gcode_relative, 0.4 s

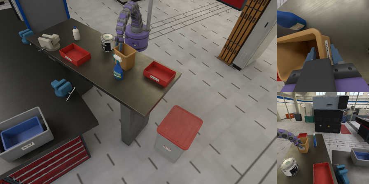R 720 -2 425, 44 2 -90, -46 -86 -24, 50. Base. Camera 2126 559 1528, -63 -14 -76, -28 96 6

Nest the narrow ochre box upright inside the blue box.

G91 G1 X3.3 Y0.4 Z-7.0
